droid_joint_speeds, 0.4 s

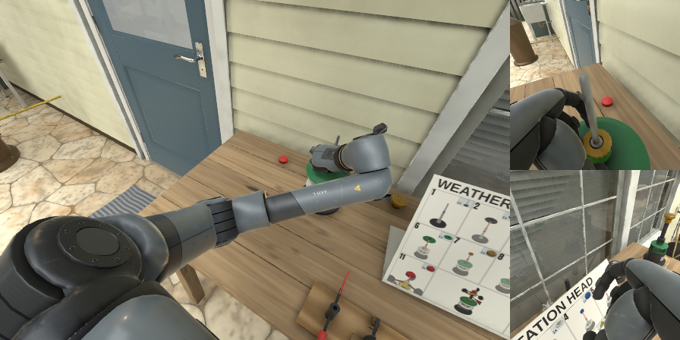R joints 23 68 -13 126 39 -90 115, 595 -325 1081, 46 33 -82, 48 -87 -9, 25, tips 17 18 108, 26 74 109, 6 44 75, -13 40 67. L joints 41 19 -39 84 -2 -107 135, 670 169 916, 47 -7 -88, -2 -100 7, 28, tips 17 -16 108, 27 -77 109, 6 -43 75, -13 -40 66. Torso joints 643. Base. Head 36 44. Camera 117 47 1402, 58 42 -69, 58 -81 0

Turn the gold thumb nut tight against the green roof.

[0.00, 0.00, 0.00, 0.00, 0.00, 0.00, 0.00, 0.74, 0.000, 0.000, 0.000, 0.000, 0.000, 0.000, 0.000, 0.000, 0.000, 0.000, 0.000, 0.000, 0.03, -0.04, 0.00, -0.05, -0.02, -0.05, 0.06, 0.74, 0.000, -0.009, 0.001, -0.001, 0.005, 0.000, 0.000, 0.000, 0.000, 0.000, 0.000, 0.000, 0.000, 0.000, 0.000, 0.000, 0.00, 0.00]
